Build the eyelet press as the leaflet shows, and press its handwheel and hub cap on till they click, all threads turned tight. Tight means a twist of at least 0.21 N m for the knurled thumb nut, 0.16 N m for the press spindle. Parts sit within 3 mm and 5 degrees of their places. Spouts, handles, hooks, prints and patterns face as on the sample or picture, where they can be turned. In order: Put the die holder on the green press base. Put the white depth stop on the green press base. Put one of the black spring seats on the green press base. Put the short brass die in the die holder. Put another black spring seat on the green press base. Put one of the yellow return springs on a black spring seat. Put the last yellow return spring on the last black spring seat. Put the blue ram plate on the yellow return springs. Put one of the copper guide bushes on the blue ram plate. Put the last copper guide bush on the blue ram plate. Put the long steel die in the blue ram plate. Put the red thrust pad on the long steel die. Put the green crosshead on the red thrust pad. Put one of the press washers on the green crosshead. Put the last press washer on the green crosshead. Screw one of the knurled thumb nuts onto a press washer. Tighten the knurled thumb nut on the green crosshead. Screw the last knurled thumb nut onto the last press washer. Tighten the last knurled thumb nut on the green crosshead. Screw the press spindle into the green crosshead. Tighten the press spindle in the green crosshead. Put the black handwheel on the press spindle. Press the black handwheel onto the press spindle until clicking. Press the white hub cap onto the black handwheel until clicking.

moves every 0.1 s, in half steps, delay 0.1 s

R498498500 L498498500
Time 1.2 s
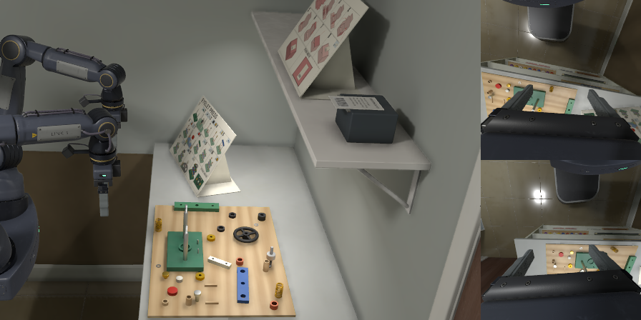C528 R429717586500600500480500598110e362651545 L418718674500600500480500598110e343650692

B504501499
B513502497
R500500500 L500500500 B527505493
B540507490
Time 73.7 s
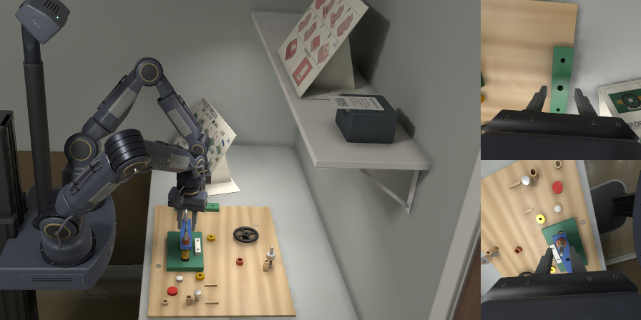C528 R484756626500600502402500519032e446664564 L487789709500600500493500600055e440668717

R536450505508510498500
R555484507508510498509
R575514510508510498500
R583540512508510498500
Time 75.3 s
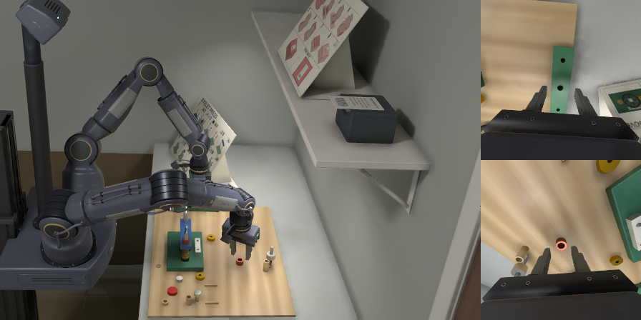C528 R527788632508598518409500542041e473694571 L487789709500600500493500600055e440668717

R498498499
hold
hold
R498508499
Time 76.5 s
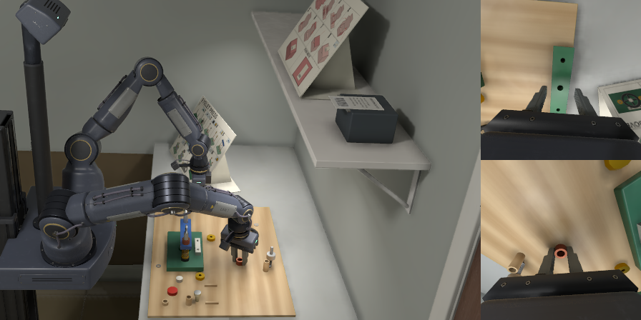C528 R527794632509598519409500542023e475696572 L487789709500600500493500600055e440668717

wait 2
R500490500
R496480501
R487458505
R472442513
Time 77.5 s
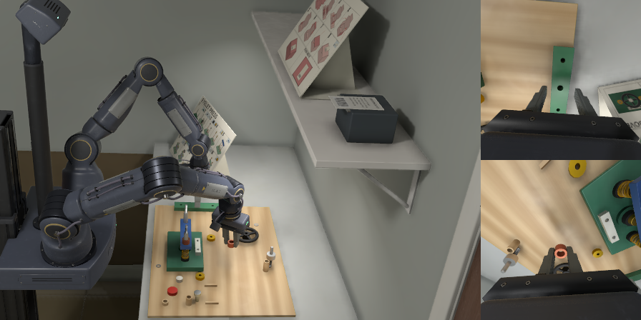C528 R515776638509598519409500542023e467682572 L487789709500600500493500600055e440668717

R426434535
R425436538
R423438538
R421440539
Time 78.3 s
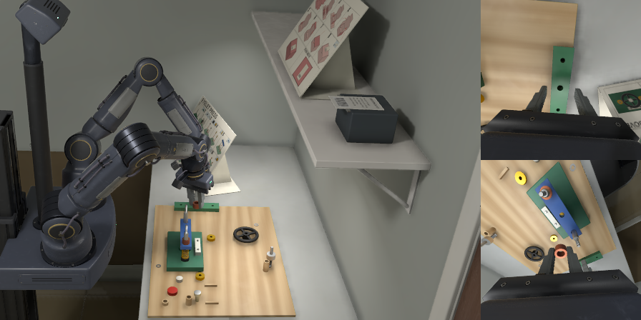C528 R487754652509598519409500542023e452666575 L487789709500600500493500600055e440668717

R463500516
R480512509
R491512504
R496504501
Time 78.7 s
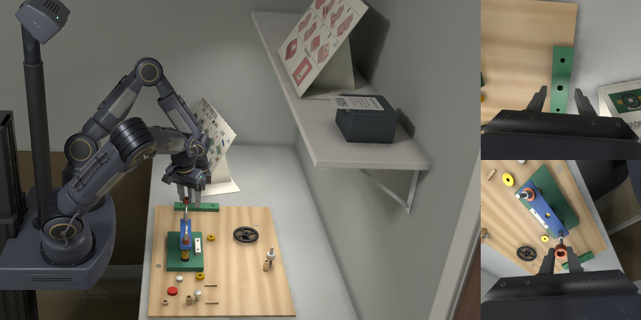C528 R480754655509598519409500542023e450663578 L487789709500600500493500600055e440668717

hold
hold
R498504499
R498510500
R498516500
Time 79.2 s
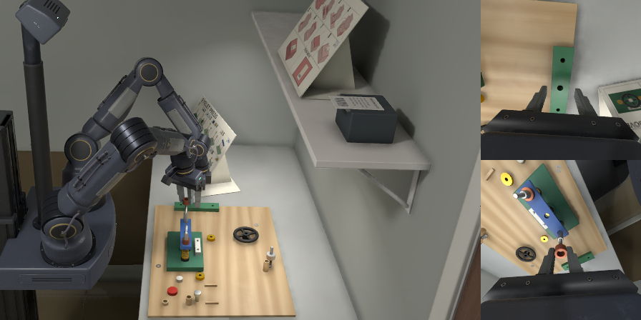C528 R480756655509598519409500542023e450664578 L487789709500600500493500600055e440668717

R498518499
R498528499e517514504
R498536499
R498538499
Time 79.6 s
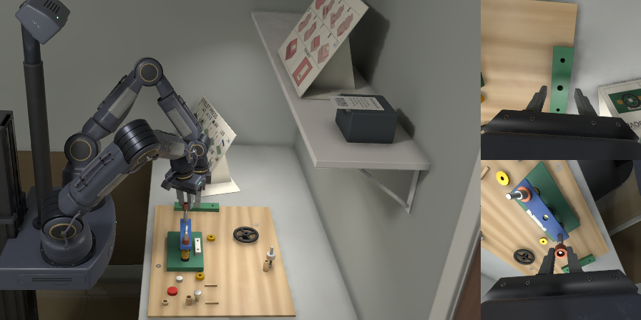C528 R480762655509598519409500542023e453666579 L487789709500600500493500600055e440668717

R498534499
R498538499
R498542499
R498536499
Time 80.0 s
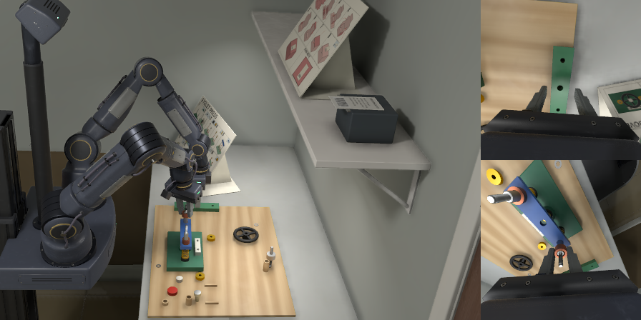C528 R480770655509598519409500542023e456668582 L487789709500600500493500600055e440668717

R498526499
R498512499
hold
hold
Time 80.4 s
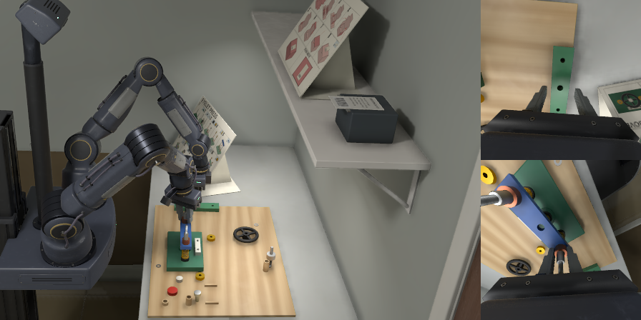C528 R480773655509598519409500542023e458669583 L487789709500600500493500600055e440668717

R498500499500500500510
R498500499500500500509
hold
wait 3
R500490500
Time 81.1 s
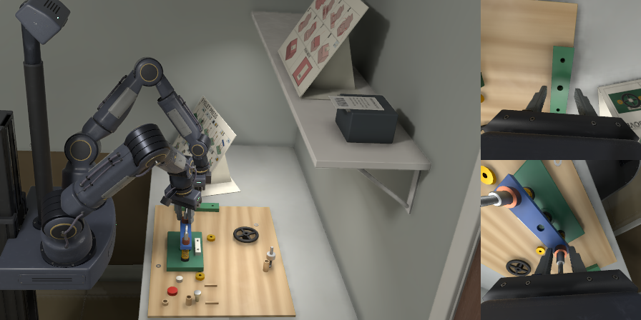C528 R480773655509598519409500542032e458669583 L487789709500600500493500600055e440668717

R500472500
R500450500
R498432499
R500424492498504500500
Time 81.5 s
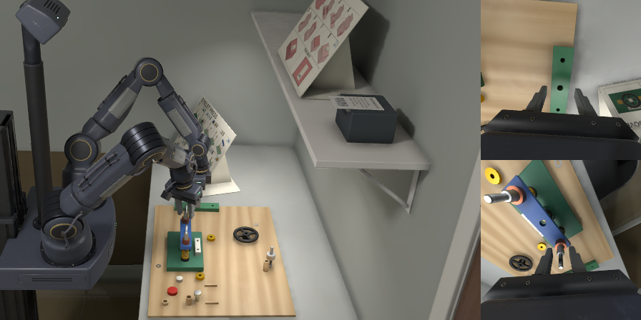C528 R480767656509598519409500542032e456668582 L487789709500600500493500600055e440668717

R503422479496508501500
R507430455495514503500
R513442429495516503500
R518460409495516503505
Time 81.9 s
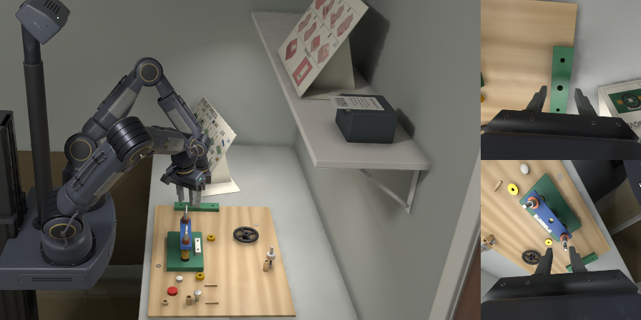C528 R481752649509598516412500548032e448662576 L487789709500600500493500600055e440668717

R519476398495514503500e459488442
R520490394495514503500
R522500393495516503500
R520512394495516503500
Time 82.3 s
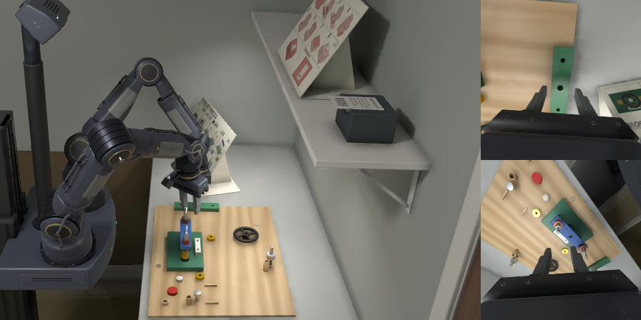C528 R486747629508599512418500557037e439659565 L487789709500600500493500600055e440668717

R519520396495514503500
R519530398495514503500
R520538400495516503500
R518548407495516503500
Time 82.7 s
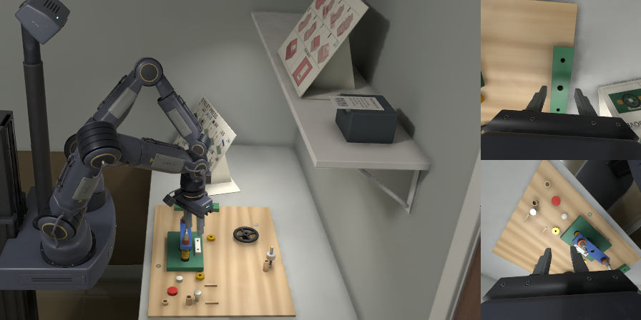C528 R490752607506600508425500566037e433659558 L487789709500600500493500600055e440668717

R516558409495516503500
R515568422495514503500
R513580431495514505500
R509584448495516505500e549538483
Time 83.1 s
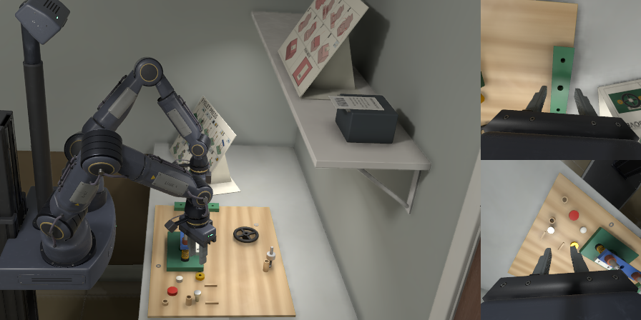C528 R494765590504600504432500573037e435661555 L487789709500600500493500600055e440668717

R506582467495516503500
R502568483497514503500
R500550494497512503500
R500530498
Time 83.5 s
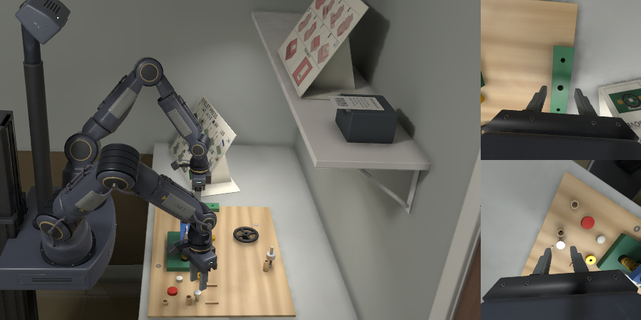C528 R495781583500600501440499580037e445669552 L487789709500600500493500600055e440668717

R498514499498504500500
hold
hold
hold
R498506500
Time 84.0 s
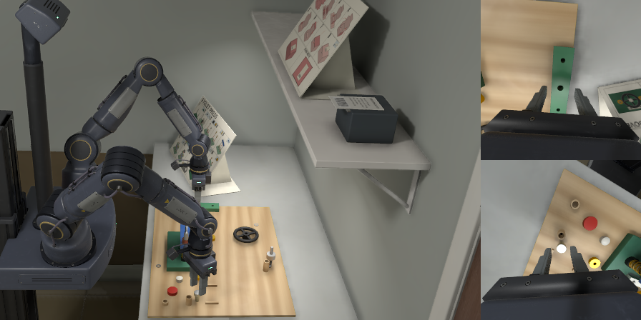C528 R495784583500600500442500582037e448671553 L487789709500600500493500600055e440668717

R498516500
R496520501
R498518500500500500479
R498512500
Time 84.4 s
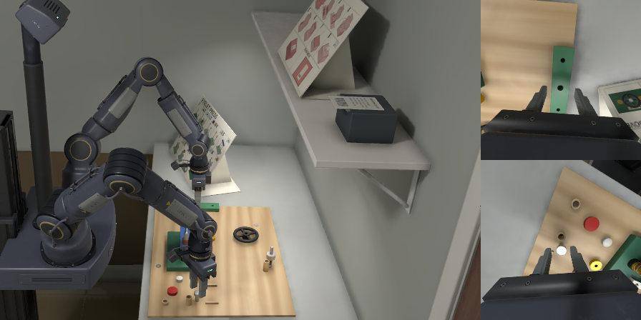C528 R495787583500600500443500582037e449672553 L487789709500600500493500600055e440668717

R498506500
hold
hold
hold
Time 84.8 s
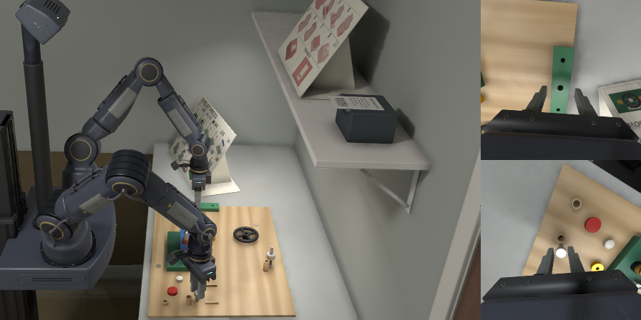C528 R495789583500600500442500582021e451673553 L487789709500600500493500600055e440668717

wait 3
R498490500
R500480502
R508466515
R519458532
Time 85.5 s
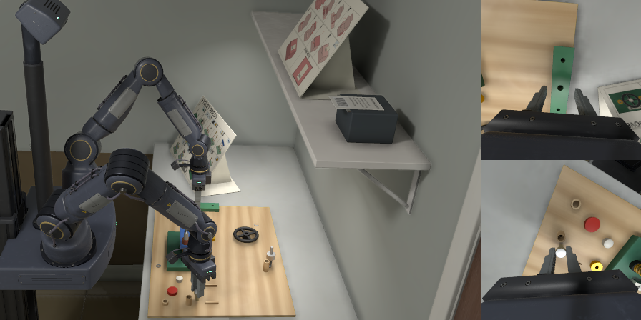C528 R495787583500600500443500582020e450672553 L487789709500600500493500600055e440668717

R529452557
R534448576
R529448592
R521452598
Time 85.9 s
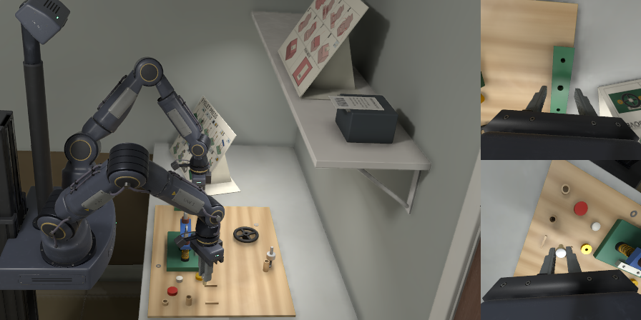C528 R501778594500600500443500582020e451670558 L487789709500600500493500600055e440668717

R505456600e519500543
R491458603e515498544
R471464598
R459466597
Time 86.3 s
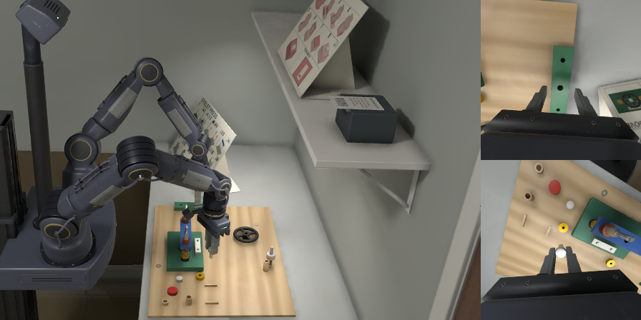C528 R503769614500600500443500582020e454670567 L487789709500600500493500600055e440668717

R442472587
R430478580
R426490566
R434500548
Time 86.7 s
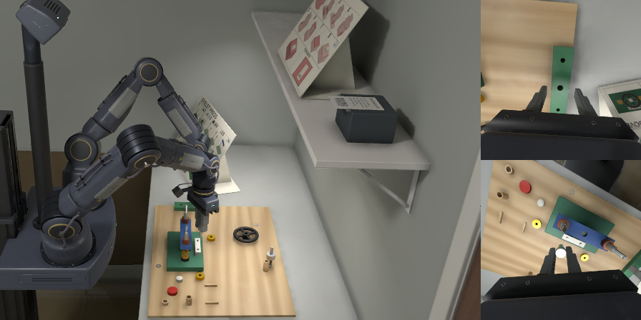C528 R492763633500600500443500582020e453666577 L487789709500600500493500600055e440668717

R450512531
R471518516
R486514503
hold
